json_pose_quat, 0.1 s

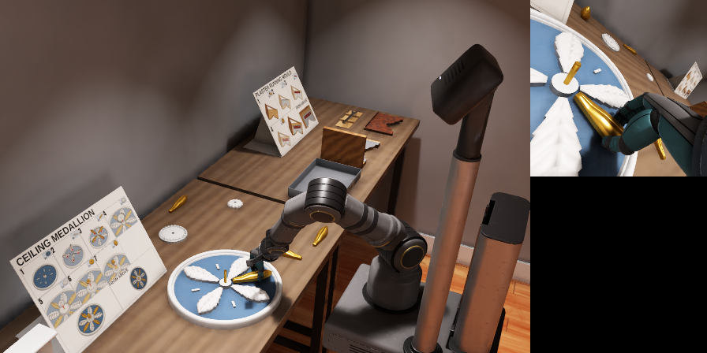R 468 -36 36, 0 0 -100, 74 -67 0, 25, tips 14 20 105, 18 57 105, 4 57 105. Base. Camera -149 1230 1146, 38 -79 -48, -89 -45 4
{"arm": {"position": [0.468, -0.036, 0.036], "rotation": [0.000, 0.914, 0.406, -0.001], "gripper": 0.025, "thumb": [0.014, 0.020, 0.105], "index": [0.018, 0.057, 0.105], "middle": [0.004, 0.057, 0.105]}, "base": [0.000, 0.000, 0.000]}

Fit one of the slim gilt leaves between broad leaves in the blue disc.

{"arm": {"position": [0.468, -0.035, 0.030], "rotation": [0.000, 0.913, 0.407, -0.001], "gripper": 0.010, "thumb": [0.014, 0.032, 0.102], "index": [0.018, 0.049, 0.103], "middle": [0.004, 0.054, 0.104]}}
